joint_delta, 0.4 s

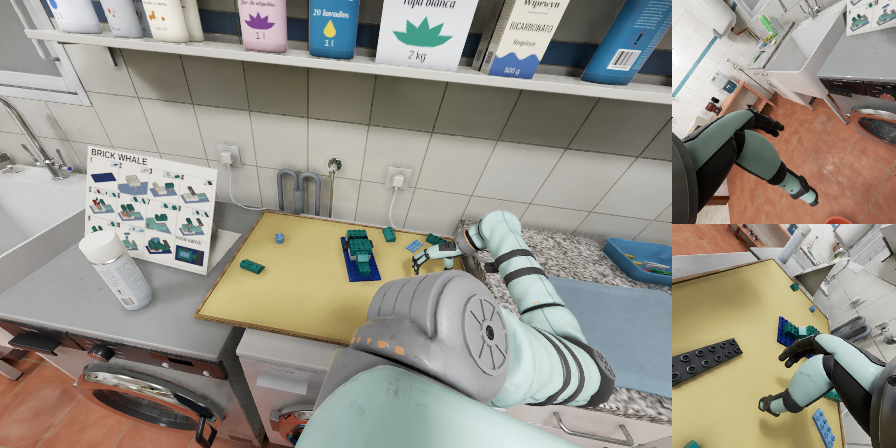R joints -48 27 72 95 129 -107 -35, -13 -617 926, 1 1 -100, 99 12 1, 53, tips 12 6 104, 20 72 105, 6 72 105. L joints 76 54 -53 106 90 -105 96, 540 148 1095, 0 0 -100, -100 0 0, 81, tips 13 10 103, 18 -89 104, 3 -90 105. Torso joints 290. Base. Head -66 36. Camera 68 -81 1432, 28 -74 -61, -91 -41 7

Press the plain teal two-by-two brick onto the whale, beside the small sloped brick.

R477427555434484501440501t500500500i500500500m500499500 B500500500
